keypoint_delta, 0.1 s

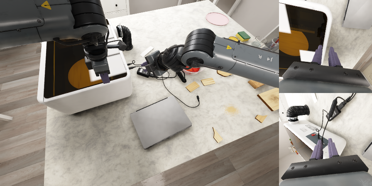R 31 430 366, -42 76 49, 48 65 -59, 21. L -146 387 269, -7 100 -4, 31 -2 -95, 24. Base. Camera 654, 0 89 45, 100 0 0

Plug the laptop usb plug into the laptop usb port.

R499482511517527480522517474 L500500500500500500500500500 B500500500
